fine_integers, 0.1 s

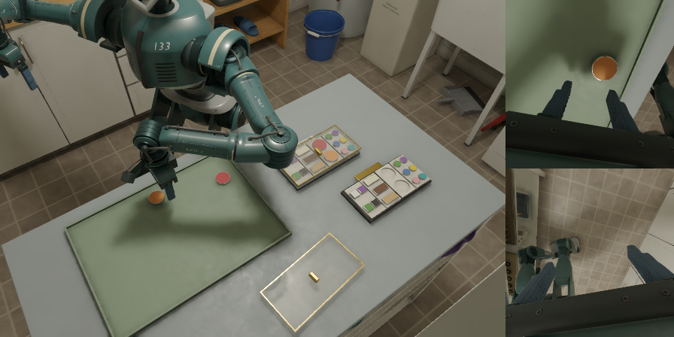R 311 -367 170, 0 0 -100, 0 -100 0, 110. L 378 203 66, 0 1 -100, -47 -88 -1, 54. Base. Camera 812 702 958, -54 -28 -79, -47 88 0
31056,-36684,16981,31406,3,4,11000,37805,20322,6601,-30386,7572,97,5404,0,0,0

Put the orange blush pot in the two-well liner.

31037,-36665,17001,31414,4,8,11000,39156,17765,5301,-30421,7595,12,5404,-8,-1,0
